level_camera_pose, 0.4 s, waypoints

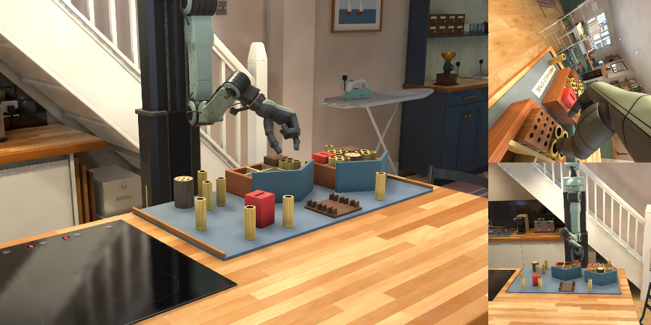R 140 422 1848, 28 87 -41, 87 -5 49, 30, tips 20 22 149, 20 89 150, 8 52 89, -13 48 79. Base. Camera 1494, 0 25 97, 100 0 0
R535606712528587459587495549030t500500500i500500500m500500500r500500500 B500500500

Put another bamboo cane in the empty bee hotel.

R560605697514594470598492518025t500504500i500496500
